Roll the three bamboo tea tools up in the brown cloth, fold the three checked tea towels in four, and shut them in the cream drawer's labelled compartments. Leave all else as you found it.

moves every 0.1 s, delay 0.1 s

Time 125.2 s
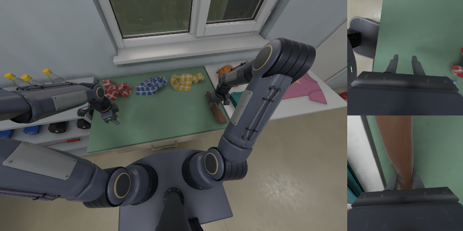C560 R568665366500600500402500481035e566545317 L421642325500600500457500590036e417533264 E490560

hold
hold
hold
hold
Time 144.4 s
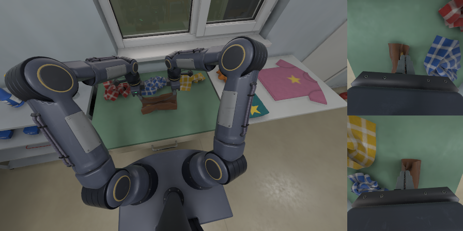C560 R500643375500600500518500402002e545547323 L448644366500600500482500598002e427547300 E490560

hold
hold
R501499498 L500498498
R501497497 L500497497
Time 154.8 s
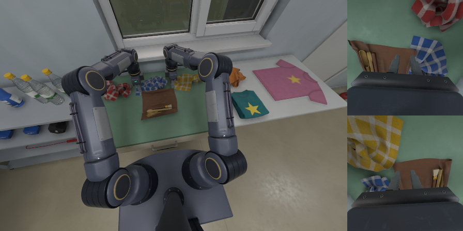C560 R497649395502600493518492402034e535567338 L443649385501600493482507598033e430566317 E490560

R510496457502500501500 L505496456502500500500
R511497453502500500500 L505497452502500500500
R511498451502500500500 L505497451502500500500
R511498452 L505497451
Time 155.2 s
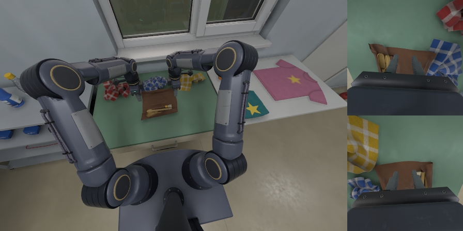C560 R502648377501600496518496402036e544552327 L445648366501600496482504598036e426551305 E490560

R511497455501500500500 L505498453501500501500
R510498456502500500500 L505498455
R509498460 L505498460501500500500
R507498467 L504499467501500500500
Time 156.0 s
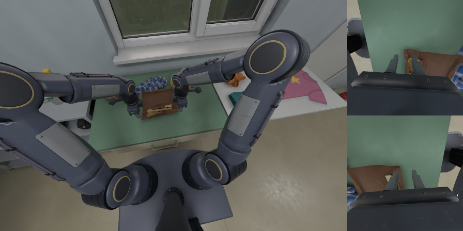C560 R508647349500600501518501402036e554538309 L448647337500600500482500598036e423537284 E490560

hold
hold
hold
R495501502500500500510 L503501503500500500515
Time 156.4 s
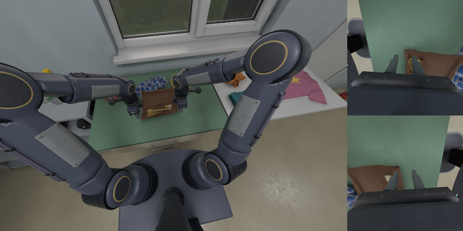C560 R508647348500600500518500402036e554537309 L448647337500600500482500598036e423537283 E490560

R490502505500500500528 L506502507501500499531
R485503508500500501500 L508503511
R482503510500500502540 L510504513500500498540
R479505512499500502540 L512504516500500498528e508507516
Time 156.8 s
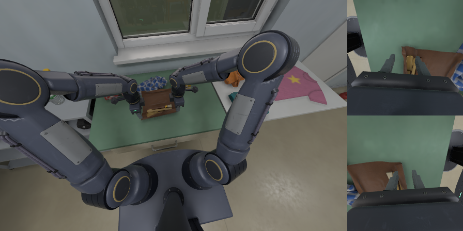C560 R504648351499600500518500402042e551539312 L451648341501600500482500598061e424538286 E490560

R478506513499500502538 L512505517501500498525
R479506511500500502500 L512506516
R480506510501500502513 L511507514500500498504
R484507508 L510507510
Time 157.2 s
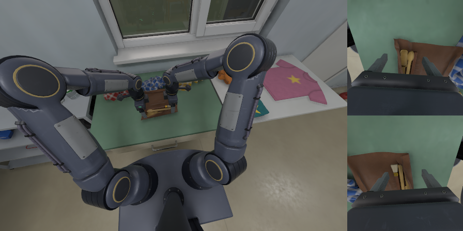C560 R494650357496600499518500402091e546543318 L456650348504600501482500598097e427541293 E490560

R489507505500500501500 L507507507
R492509501 L506509504501500500500
R495512499 L504512501
R497516499 L503516500
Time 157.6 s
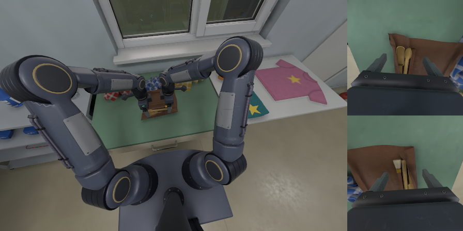C560 R489654358495600499518500402091e541546321 L459654351505600501482500598097e429544297 E490560

R498517499 L502518500
R498518499 L501517500
R498516499 L502516499
R499512499 L502512499
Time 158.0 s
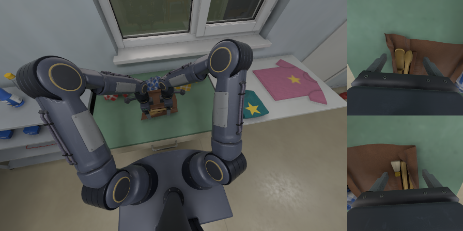C560 R488662358495600499518500402091e538550325 L460662352505600501482500598097e431547302 E490560

R500508499 L501508499
R500504499
L500501499
hold
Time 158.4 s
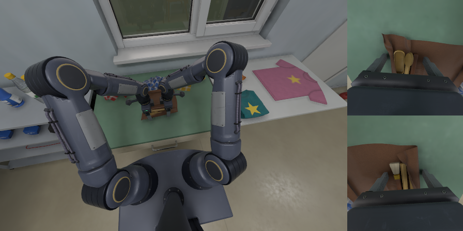C560 R488665358495600499518500402091e537552326 L460665352505600501482500598097e431549304 E490560

R500499499500500500497 L500499499500500500497
L500499499500500500496
hold
hold
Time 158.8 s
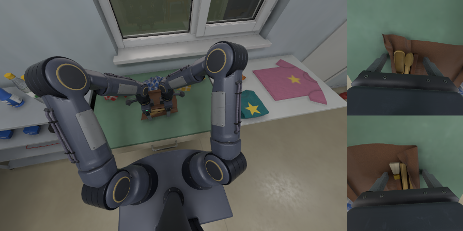C560 R488665358495600499518500402089e537552327 L460665352505600501482500598095e431549304 E490560

R500499499500500500497 L501499499500500500497
hold
R500499499500500500497 L500500499500500500497
L500500499
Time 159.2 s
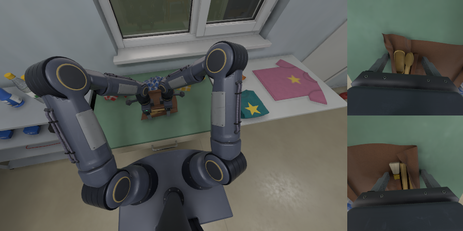C560 R488665358495600499518500402082e537552326 L460665352505600501482500598087e431549304 E490560

R501499499500500500497 L500499498500500500497
hold
R500500499501500500497 L501499499500500500497
R500500499 L501500499
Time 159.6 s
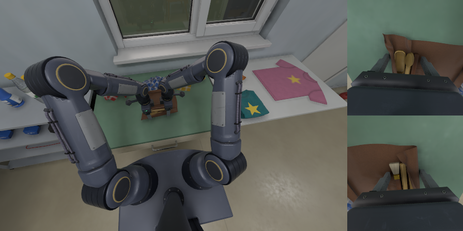C560 R488665358495600499518500402076e537552326 L460665351505600501482500598081e431549304 E490560

R500499498500500500497 L500500498500500500497
hold
R501499498500500500497 L500499498501500500497
hold
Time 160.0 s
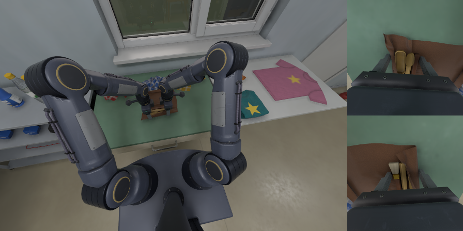C560 R488665358495600499518500402070e537551326 L460665351505600501482500598075e431549304 E490560

R500500499500500500497 L501499498500500500497
R500500499
R500499499500500500497 L500499499500500500497
hold
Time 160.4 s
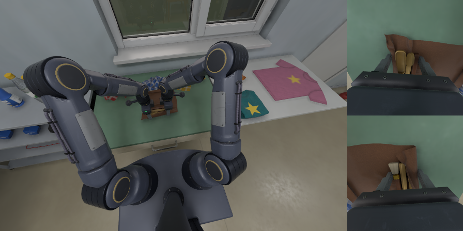C560 R488665358495600499518500402064e537551326 L460665350505600501482500598069e431549304 E490560

R500499499500500500497 L500499499500500500497
hold
R500500499500500500497 L500500499500500500497
hold
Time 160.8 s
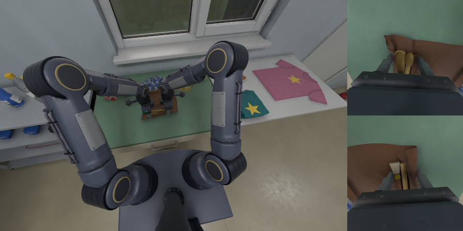C560 R488665358495600499518500402059e537551326 L460665350505600501482500598063e431549304 E490560

R500499500500500500497 L500499499500500500497
hold
R501499499500500500497 L501499500500500500497
hold
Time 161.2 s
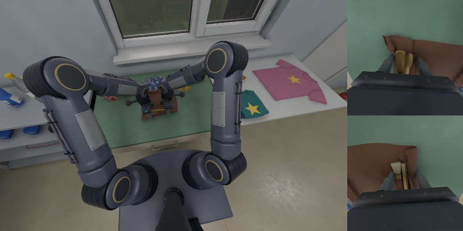C560 R488665358495600499518500402053e537551326 L460665350505600501482500598058e431549304 E490560

L500500499501500500497
hold
L500499499500500500500
hold
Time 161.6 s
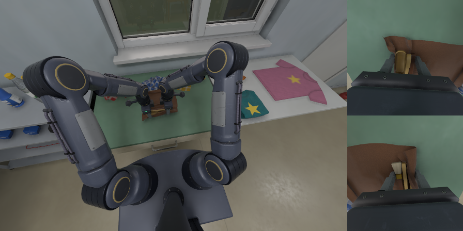C560 R488665358495600499518500402053e537551326 L460665350505600501482500598055e431549304 E490560

R500500499501500500497 L500500499500500500497
R500500499501500500496 L500500499500500500496
R500499499500500500508
L501499499500500500497
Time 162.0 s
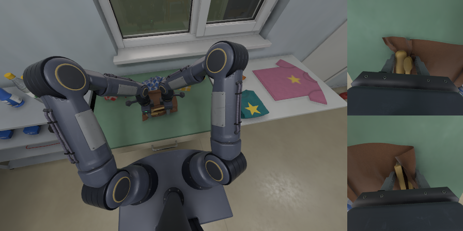C560 R488665357495600499518500402053e536551326 L460665350505600501482500598051e431549304 E490560

hold
L500499499500500500497
hold
hold
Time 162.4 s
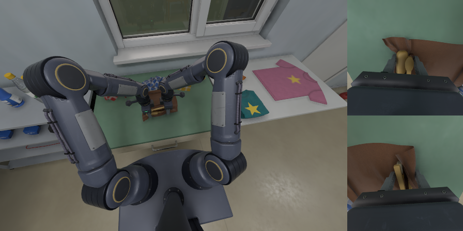C560 R488665357495600499518500402052e537551326 L460665350505600501482500598045e431549304 E490560

R500500499500500500497
hold
hold
R500499500500500500508
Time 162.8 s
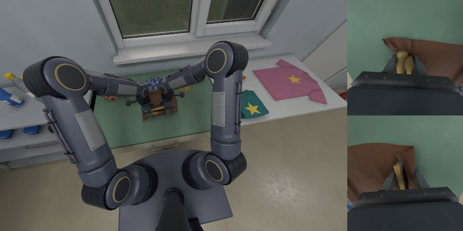C560 R488665357495600499518500402051e536551326 L460665350505600501482500598045e431549304 E490560

hold
hold
hold
hold
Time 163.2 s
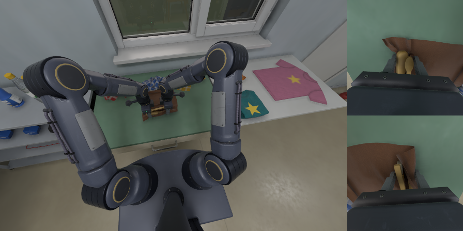C560 R488665358495600499518500402051e537551326 L460665350505600501482500598045e431549304 E490560

hold
R501499499500500500497
hold
hold
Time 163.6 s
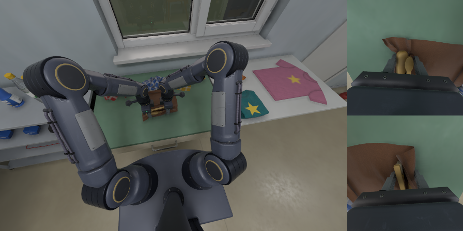C560 R488665358495600499518500402049e537551326 L460665350505600501482500598045e431549304 E490560

hold
hold
hold
hold
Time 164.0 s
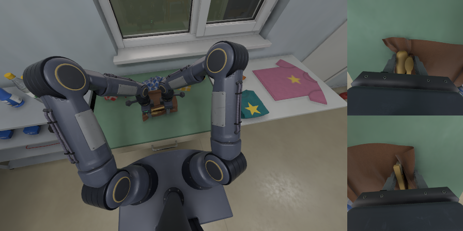C560 R488665358495600499518500402046e537551326 L460665350505600501482500598045e431549304 E490560

hold
hold
hold
hold
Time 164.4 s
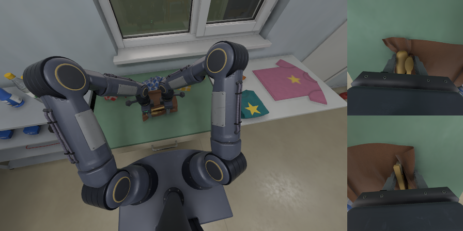C560 R488665358495600499518500402046e537551326 L460665350505600501482500598045e431549304 E490560

hold
hold
R500499498501500500504 L501499499500500500504
R500499498501500500508 L501499498500500500508
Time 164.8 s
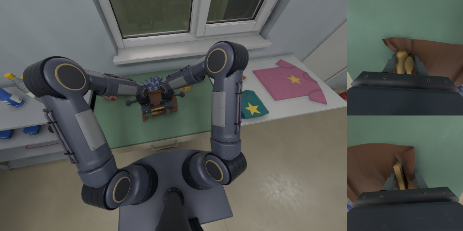C560 R488665358495600499518500402046e537551326 L460665350505600501482500598045e431549304 E490560

R500499498
R501499498 L500499498
R501499497 L500498498
R500498497500500500504 L500498498501500500505
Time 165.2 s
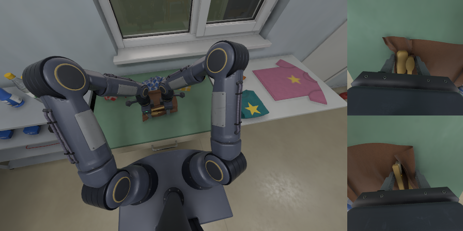C560 R488665357495600500518500402054e537551326 L460665350505600501482500598053e431549303 E490560

R500497498 L501497498
R501496498 L500496498
R501495498 L500495498
R500494498 L500495498
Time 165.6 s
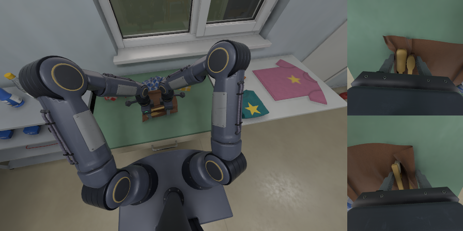C560 R489664356495600499518500402058e537550325 L460664349505600501482500598058e431548302 E490560

R500494498 L501495498
R500494498 L501496497
R500496497 L501497497
R501498496 L500498496
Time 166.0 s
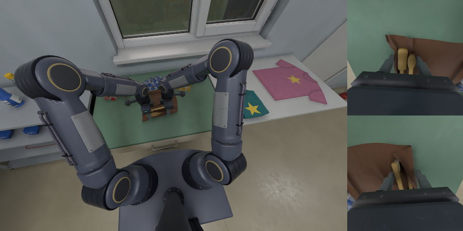C560 R489662356495600499518500402058e538549324 L461662349505600501482500598058e431547301 E490560

R501499495 L501499495
R501498495 L501499495
R501498496 L501499495
R501498497 L501499496
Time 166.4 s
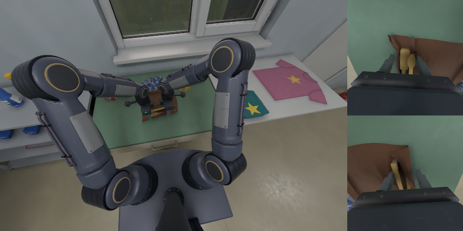C560 R489661354495600499518500402058e538548323 L461662347505600501482500598058e431546300 E490560

R501495498 L500496497
R501492499 L499493498
R502489499 L498489499
R503487500 L498486499
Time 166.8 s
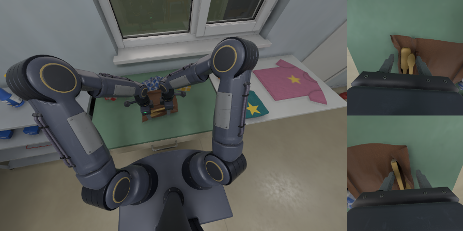C560 R489659354495600500518500402058e539547322 L461660346505600501482500598058e431545299 E490560

R504484500 L497485498
R505484500 L496484498
R505486500 L495486498
R506488500 L495489498
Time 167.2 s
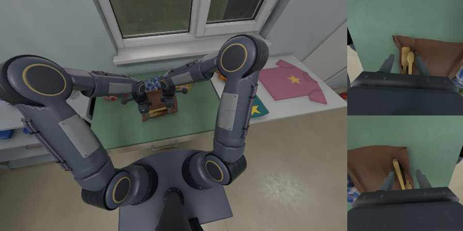C560 R491653354495600500518500402058e542544319 L459654346505600501482500598058e429542295 E490560

R508490500 L494492496
R511492500500500500497 L492493494499500501497
R515493501500500499500 L489494491499500502496
R519493502 L487495488
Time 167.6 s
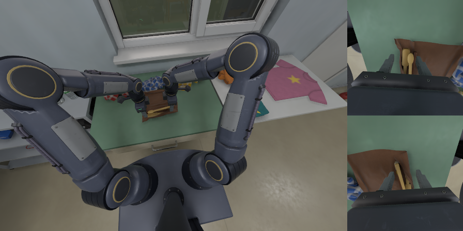C560 R495649354495600499518500402058e546542317 L456650344504600500482500598058e427540291 E490560

R521494501500500498500 L486495486500500501500
R521495501500500498497 L486496485500500502497
R520495501500500498500 L487497485500500502500
R519495501501500498497 L488497486500500502497
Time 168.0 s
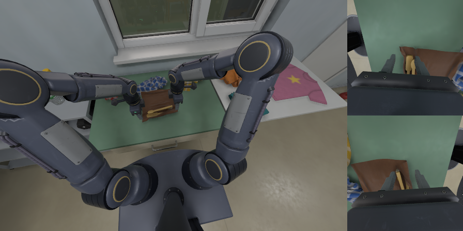C560 R504646356498600499518500402052e551540314 L450649338502600501482500598051e425538286 E490560

R515497501 L490497489
R510498500500500499497 L494498493499500501497
R506499500 L497499496
R502499500500500499497 L499499498500500501497
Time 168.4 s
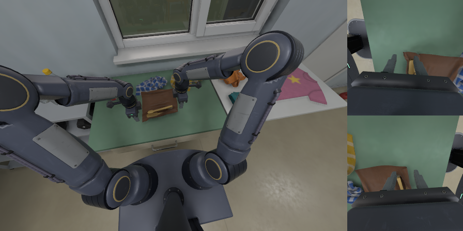C560 R509645356500600500518500402046e554539312 L446648335500600500482500598045e423536282 E490560

hold
R500499499500500500497 L500499499500500500497
hold
R500500499500500500496 L501500499500500500497
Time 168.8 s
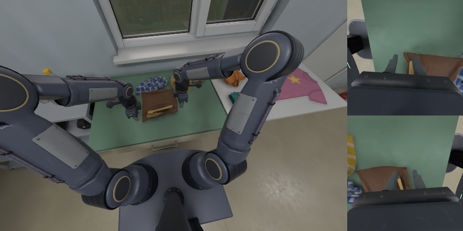C560 R510645356500600500518500402040e554539312 L446648334500600500482500598039e423536281 E490560

R498504498 L503503499
R496509497 L504508499
R495513496 L506512499
R493515496500500500496 L507514499500500500496
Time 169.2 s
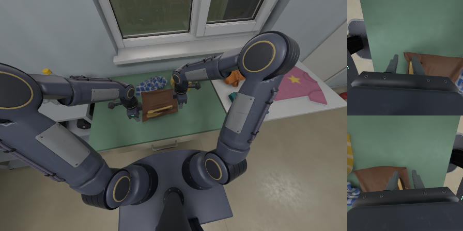C560 R508648356500600500518500402036e553540313 L447650334500600500482500598036e424537283 E490560

R492517496 L508516499
R492519495 L509517499
R492519495 L509517499
R493518496 L507516499
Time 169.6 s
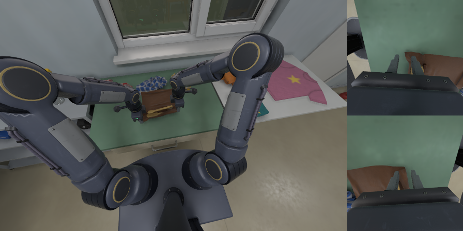C560 R505656354500600500518500402032e549543317 L451657334500600500482500598032e426539289 E490560

R495516497 L505514499
R497514497 L504512499
R499510498 L502509499
R500508499 L501508499
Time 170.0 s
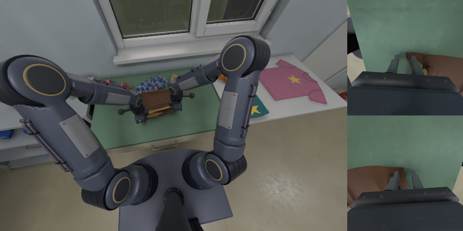C560 R503663353500600499518499402032e545546321 L453664334500600500482500598032e429542294 E490560

R500507499 L500506499
R500506499 L500505499
R500503500 L500503500
R500501501501500500493 L500501500500500500493
